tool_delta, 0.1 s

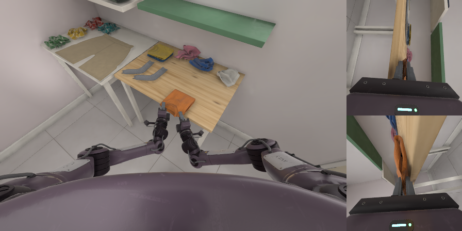R 43 656 414, -20 8 98, -6 99 -10, 8. L -62 658 489, 4 10 99, 7 -99 9, 8. Base. Head 0 58. Camera 679, 0 85 53, 100 0 0

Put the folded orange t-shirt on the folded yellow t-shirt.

R499478500499500501496 L502520499501500500496 B500500500
